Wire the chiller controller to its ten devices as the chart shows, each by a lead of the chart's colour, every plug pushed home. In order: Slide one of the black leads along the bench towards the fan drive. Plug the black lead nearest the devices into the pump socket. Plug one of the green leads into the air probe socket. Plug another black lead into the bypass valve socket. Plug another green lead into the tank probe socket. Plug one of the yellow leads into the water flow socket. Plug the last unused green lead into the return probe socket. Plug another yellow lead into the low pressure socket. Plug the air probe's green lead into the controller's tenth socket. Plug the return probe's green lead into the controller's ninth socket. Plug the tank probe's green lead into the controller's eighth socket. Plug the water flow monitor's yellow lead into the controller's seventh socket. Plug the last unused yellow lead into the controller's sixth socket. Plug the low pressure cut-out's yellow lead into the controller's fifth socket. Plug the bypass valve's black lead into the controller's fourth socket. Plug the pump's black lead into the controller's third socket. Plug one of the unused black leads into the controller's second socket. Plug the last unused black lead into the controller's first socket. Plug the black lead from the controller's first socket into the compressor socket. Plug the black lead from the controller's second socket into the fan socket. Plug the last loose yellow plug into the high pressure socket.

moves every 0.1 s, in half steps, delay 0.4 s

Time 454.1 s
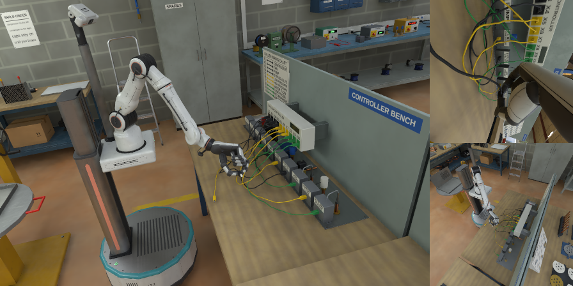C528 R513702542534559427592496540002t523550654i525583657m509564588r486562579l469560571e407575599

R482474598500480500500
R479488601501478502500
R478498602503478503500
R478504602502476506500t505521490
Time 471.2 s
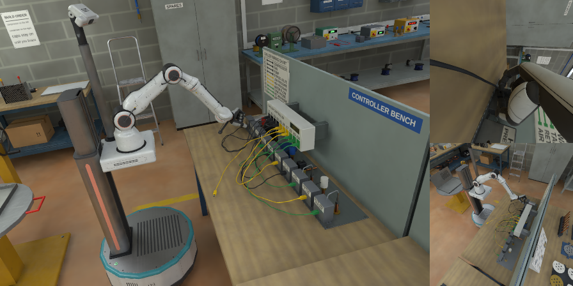C528 R537725712577561518477500597002t521549655i534580656m509564589r486561579l468560572e434603645

Rt502497500i493507500m500499508r500498506l500499504
Rt502499500i494505500m500499507r500498506l500499504
Ri493502500m500499507r500500505l501499503
R496498498t501501500i496500500m500499507r500500505l502497505
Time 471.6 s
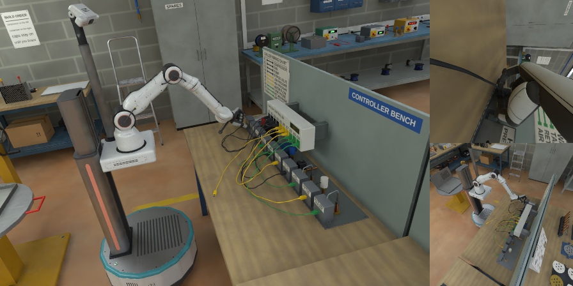C528 R538725712577561518477500597006t522546655i537583656m509564590r486561580l468559572e434604645

R490498498i495500500m500499506r500501505l502498505
R483498496498500501500m500500504r500500503l500500503
R475498495m500500502r500500503l500500503
R472498495498500501500i499500500m500500502r500499502
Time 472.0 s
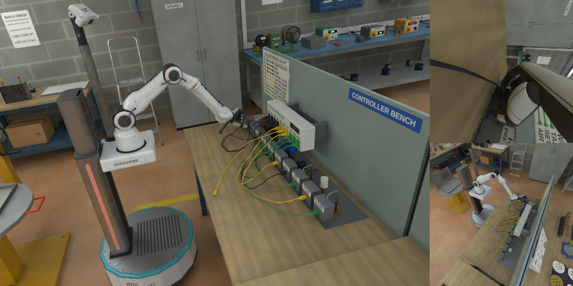C528 R538725712577561518477500597009t524545655i529588656m509562601r486559587l469557578e434603645

R472500495498502504500l501500502
R479498497r500499501l501500502
R487498498r500499501
Rr500499501
